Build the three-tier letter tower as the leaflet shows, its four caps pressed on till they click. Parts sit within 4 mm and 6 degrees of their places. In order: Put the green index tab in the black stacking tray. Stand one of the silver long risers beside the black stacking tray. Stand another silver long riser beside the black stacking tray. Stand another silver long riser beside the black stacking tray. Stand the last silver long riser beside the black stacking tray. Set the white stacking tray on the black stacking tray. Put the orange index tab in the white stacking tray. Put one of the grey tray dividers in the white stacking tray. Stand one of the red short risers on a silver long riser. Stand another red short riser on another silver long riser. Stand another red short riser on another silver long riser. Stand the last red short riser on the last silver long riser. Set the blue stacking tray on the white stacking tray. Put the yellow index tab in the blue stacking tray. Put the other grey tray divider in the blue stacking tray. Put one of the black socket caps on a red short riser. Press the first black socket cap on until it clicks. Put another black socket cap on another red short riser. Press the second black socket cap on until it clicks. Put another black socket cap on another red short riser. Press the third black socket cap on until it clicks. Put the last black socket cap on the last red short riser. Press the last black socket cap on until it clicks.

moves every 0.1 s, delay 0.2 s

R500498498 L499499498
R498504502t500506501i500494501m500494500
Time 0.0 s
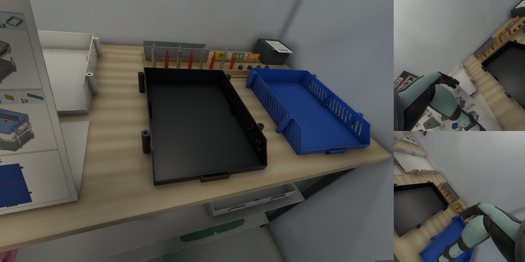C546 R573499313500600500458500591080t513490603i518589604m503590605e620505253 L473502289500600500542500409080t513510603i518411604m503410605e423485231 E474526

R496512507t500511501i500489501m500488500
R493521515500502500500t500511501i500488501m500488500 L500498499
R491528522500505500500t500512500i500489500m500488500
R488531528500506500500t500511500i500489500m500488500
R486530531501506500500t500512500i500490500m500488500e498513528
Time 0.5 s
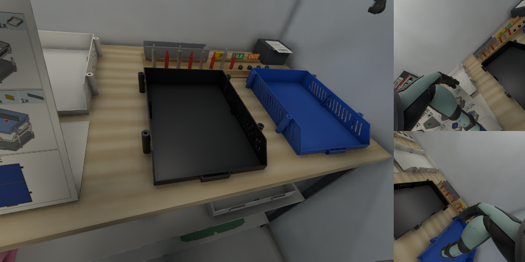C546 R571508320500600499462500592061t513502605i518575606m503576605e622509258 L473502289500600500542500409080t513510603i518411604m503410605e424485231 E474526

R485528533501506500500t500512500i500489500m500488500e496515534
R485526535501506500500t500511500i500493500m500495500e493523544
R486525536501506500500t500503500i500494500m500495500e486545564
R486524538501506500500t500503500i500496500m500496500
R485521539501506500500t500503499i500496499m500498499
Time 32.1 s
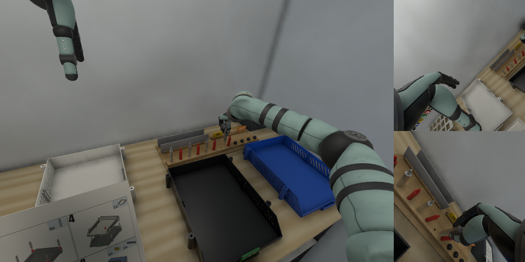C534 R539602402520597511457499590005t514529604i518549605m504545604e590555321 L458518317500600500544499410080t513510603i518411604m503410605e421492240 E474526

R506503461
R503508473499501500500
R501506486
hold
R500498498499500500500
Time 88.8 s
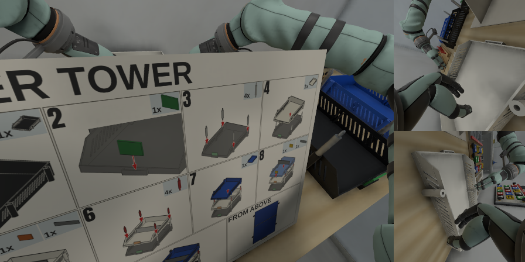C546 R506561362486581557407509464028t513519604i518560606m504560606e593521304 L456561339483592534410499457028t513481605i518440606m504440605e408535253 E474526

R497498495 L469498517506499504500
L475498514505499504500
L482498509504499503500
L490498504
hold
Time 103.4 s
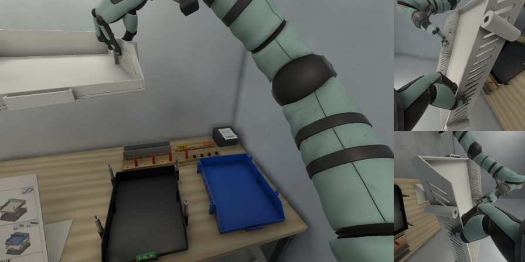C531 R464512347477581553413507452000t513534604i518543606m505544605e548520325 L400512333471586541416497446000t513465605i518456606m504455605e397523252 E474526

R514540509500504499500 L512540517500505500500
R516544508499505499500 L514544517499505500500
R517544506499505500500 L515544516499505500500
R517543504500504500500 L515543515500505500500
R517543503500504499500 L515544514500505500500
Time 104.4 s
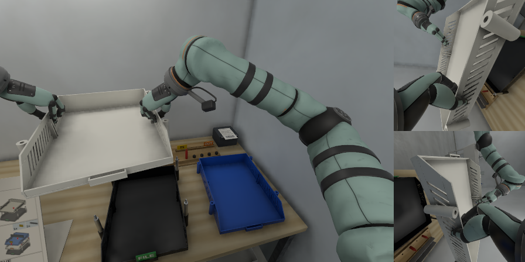C531 R478559356486582555406507466000t513534604i518543606m506544605e573548330 L414559351478587544408497460000t513465605i518456606m504455605e396553260 E474526

R515544500500504500500 L515545510500504500500
R515545499500505499500 L514545510500504500500
R514545499499505499500 L514545509500505500500
R513545498499505499500 L513545508500505500500
R512543497500504499500 L512544507500504500500
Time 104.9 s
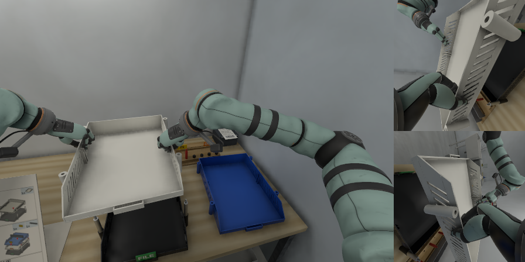C531 R486585357491583556403507475000t513534604i518543606m506544605e583560326 L422585358482588545405497468000t513465605i518456606m504455605e402567264 E474526

R510534497500503500500 L510535504500503500500
R507524497500502500500 L507524502500503500500
R503511497 L504511500
R501502497 L501502498
hold
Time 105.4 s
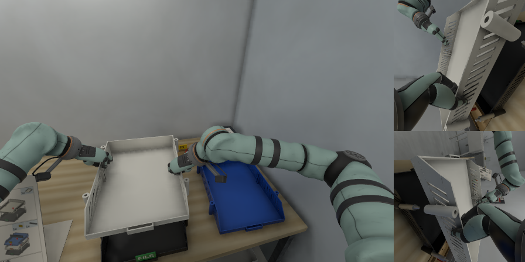C531 R492605357495583555402507480000t513534604i518543606m506544605e587568323 L427605362486588546403497475000t513465605i518456606m504455605e408575266 E474526

hold
hold
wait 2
R499497498 L499497497
R498497498 L498497496
hold
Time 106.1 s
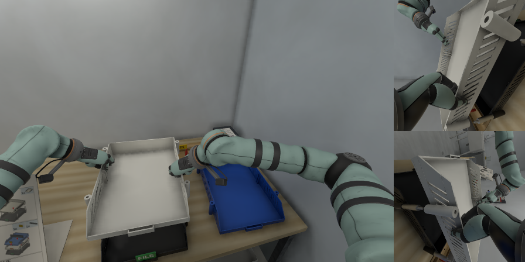C531 R492605357495583555402507481000t513534604i518543606m506544605e587568323 L427605362486588546403497475000t513465605i518456606m504455605e408575266 E474526

hold
hold
R500501498 L499501498
R499505499 L499504498501500501500t506464477i496530482m500509495
R499506499501501500500 L498505498
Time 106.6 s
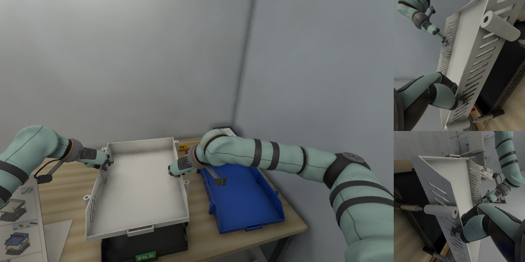C531 R491605356495583555402507480000t513534604i518543606m506544605e587569323 L427606362486588546403497475000t513465605i518456606m504455605e408576266 E474526

R499505498 L499504498
L499502498
R500499498
hold
hold
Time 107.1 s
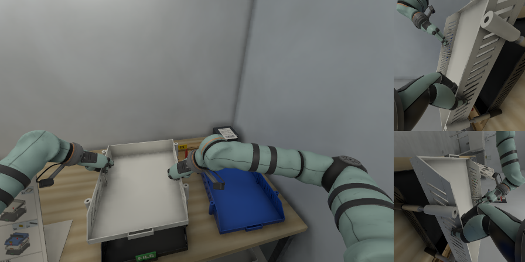C531 R491608357495583556402507481000t513534604i518543606m506544605e587571323 L426608362485587546403497475000t513465605i518456606m503455605e408577266 E474526

hold
R500497499 L500497498
R501497499
R501499499 L501499499
R501501498 L500501498
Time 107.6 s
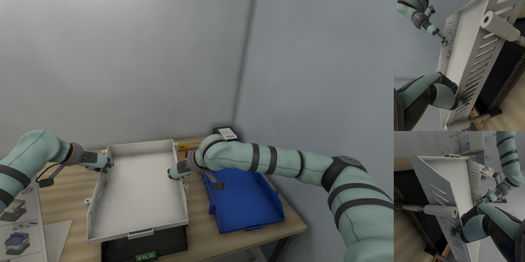C531 R491608357495583556402507481000t513534604i518543606m506544605e587571323 L426608362485587546403497475000t513465605i518456606m503455605e408577266 E474526

R500502498 L500502498
R500502498 L499502498
R500503498 L499503498
R500504498 L500504497
R500505498 L500505497
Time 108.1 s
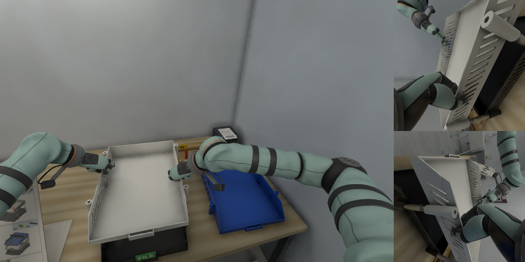C531 R491610357495583556402507481000t513534604i518543606m506544605e587572323 L426611362485587546403497475000t513465605i518456606m503455605e409578266 E474526

R500504498 L500504498
R500503498 L500503498
R501502498 L500501498
hold
L500499498
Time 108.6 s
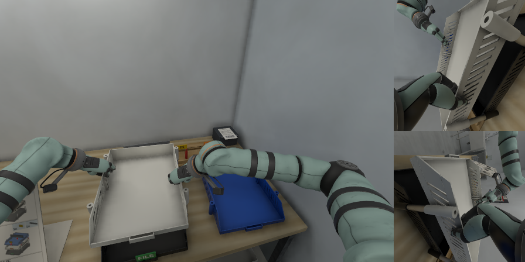C531 R491614357495583556402507481000t513534604i518543606m506544605e587574322 L426614362485587546403497475000t513465605i518456606m503455605e409579266 E474526

R500499499
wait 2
R500500499t502519492i498487494m499493496 L499500498t502480491i498516493m501505498
Rt501500500i500499500m500499500 Lt500501500i500501500m500501500
Rt500499500i501501500m500501500 Li500499500m500499500
R500499500t501499500i501501500m500502500 L499499499t500501500i500499500m500498500
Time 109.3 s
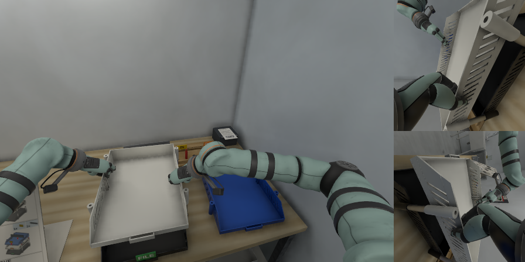C531 R491614357495583556402507481000t512533604i516544606m505544605e587574323 L426614362485587547403497475000t513466605i518455606m503455605e409580266 E474526

R500498500t500499500i501502500m500502500 L499498499t500501500i500498500m500498500
R500497499t500498500i500502500m501503500 L500497498t500502500i500498500m500497500
R500495498t500492500i500513500m500509500 L500495498t500508500i500490499m500492500
R500493498t500489500i500514499m499512500 L500493498t500512500i499486499m500487500
R500486498i500510499m498509500 L500486498t500511500i499489499e498490502
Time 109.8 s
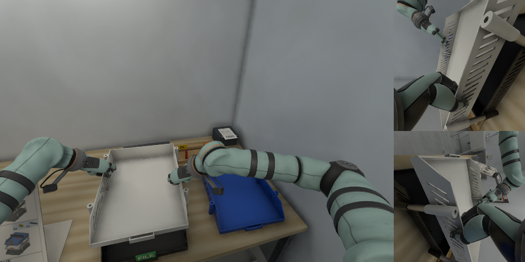C531 R491613357495583556402507481007t513529605i518549606m506549605e587574323 L426613362485587546403497475007t513470605i518451606m503450605e409579266 E474526

R500479499 L500479498m500495500
R499471499 L499473495500498499500i500499500
R499465498 L498469491500496499500
R499459499i500499500m499500500 L494467481502493498500
R499456499 L491466472503489497500
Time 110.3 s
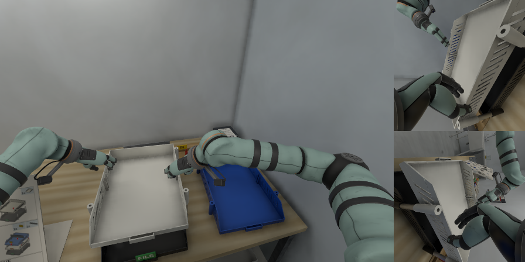C531 R491601357495583556402507481025t513520604i518559605m504558605e587567324 L426602361484587546404497472028t512480605i517440605m503440605e405574265 E474526

R499462498 L489467466503487496500
R500472498 L489469464503486496500
R500485499 L490470465503486496500
L490470465503486497500
L490472465504486497500
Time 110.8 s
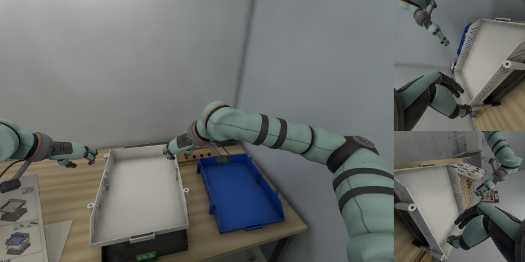C531 R491585357495583556402507481025t513520604i518558605m503558605e586558326 L421585344478585547414505450028t512481605i518440606m503440605e388572249 E474526

L490475466504487497500
L491480472502490498500
L494486480501493499500
L497492489501497499500
hold
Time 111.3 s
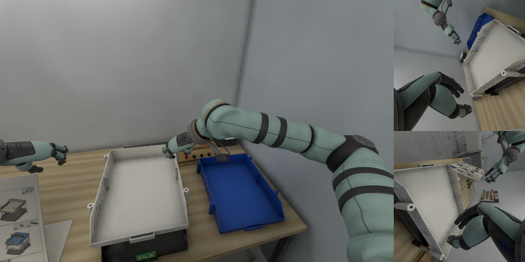C531 R491585357495583556402507481025t513520604i518558605m503558605e586558326 L416574329471584547426512433028t512481605i518440606m503440605e379567235 E474526

hold
hold
hold
hold
B500499503
B500496510
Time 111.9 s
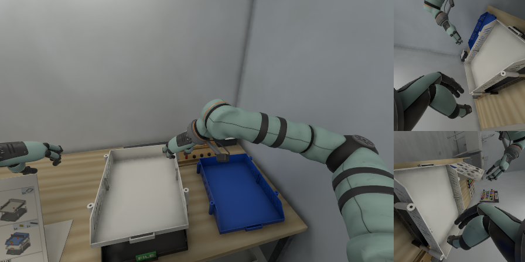C531 R491585357495583556402507481025t513520604i518558605m503558605e586558325 L416573328471584547427512433028t512481605i518440606m503440605e378567234 E474526

B500492521
B499488532
B499484543
B500481552
R502498499 B500478560
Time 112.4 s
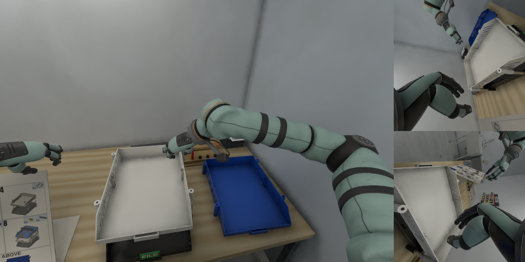C531 R491585357495583556402507481025t513520604i518558605m503558605e585558327 L416573328472584547427512433028t512481605i518440606m503440605e379567232 E474526

B499475567
B500473572
B500472576
B500472578
B500472578
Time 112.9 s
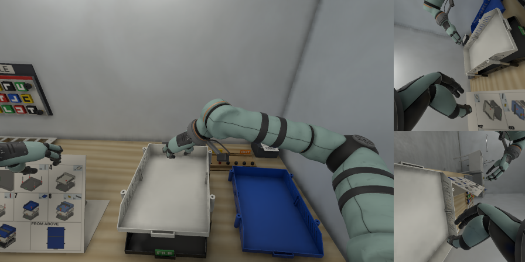C531 R491585358495583556402507481025t513520604i518558605m503558605e584558329 L416573328471584547427512433028t512481605i518440606m503440605e379567231 E474526

B500472575
B500473572
B500475567
B500478560
B500481552
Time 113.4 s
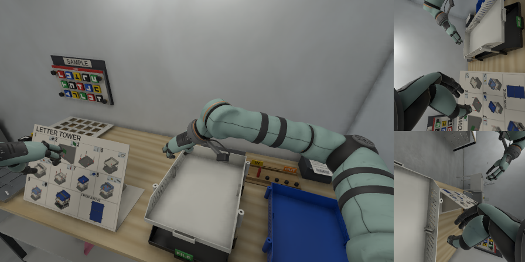C531 R491585357495583556402507481025t513520604i518558605m503558605e584558328 L415573328471584547427512433028t512481605i518440606m503440605e379567232 E474526

B499484544
L499499498 B499488533
B500492522
B500496510
hold
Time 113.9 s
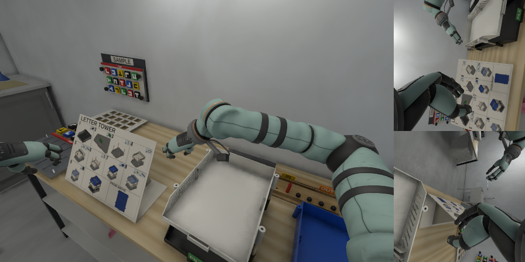C531 R491585357495583556402507481025t513520604i518558605m503558605e585557326 L416573328471584547427512433028t512481605i518440606m503440605e378567233 E474526

hold
hold
hold
hold
R509500505499504500500
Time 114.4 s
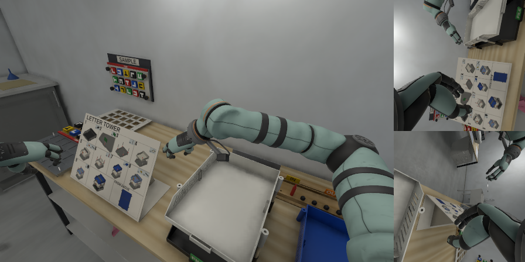C531 R491585357495583556402507481025t513520604i518558605m503558605e586557326 L416573328471584547427512433028t512481605i518440606m503440605e378567234 E474526

R519501511498508500500
R528502516497512500500
R536504520496516500500
R541505521496518500500
R542506520496518501500
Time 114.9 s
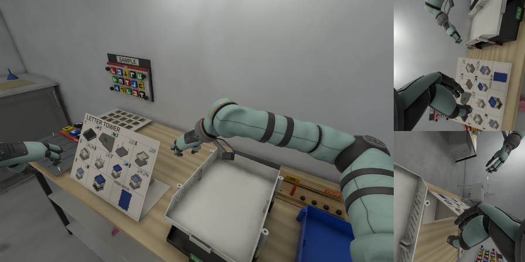C531 R501586363503585553400506495025t513520604i518558605m503558605e593555322 L416573328471584547427512433028t512481605i518440606m503440605e378567234 E474526

R541506518496518501500
R542507517495518501500
R542508517495518501500
R542508516496518501500
R543508515497518502500
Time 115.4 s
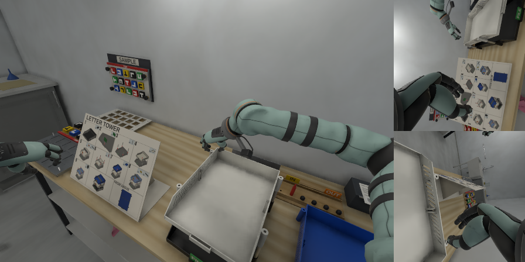C531 R524591374517589541404505528025t513520604i518558605m503558605e603551314 L416573328471584547427512433028t512481605i518440606m503440605e378567234 E474526

R543508513497518502500
R543508512497517502500
R544509512497517503500
R544510512497518503500
R544510511497518503500
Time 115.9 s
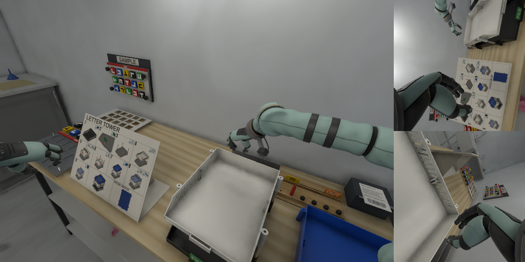C531 R550597383525593526421504561025t513520604i518558605m503558605e610547306 L416573328471584547427512433028t512481605i518440606m503440605e378567234 E474526

R544510510497518503500
R544510509498518503500
R545510508498517503500
R545511507498517504500
R545511506499518504500
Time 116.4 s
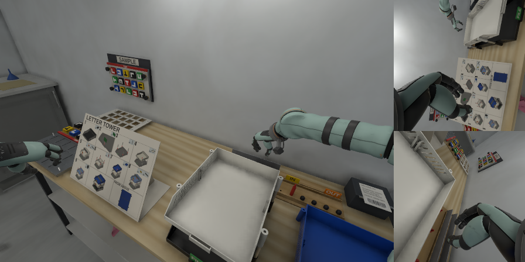C531 R572603388526596513443504582025t513520604i518558605m503558605e613545302 L416573328471584547427512433028t512481605i518440606m503440605e378567234 E474526

R544511505499518504500
R544512503499518504500
R545513502500518504500
R545513501500518504500
R544513500500518504500
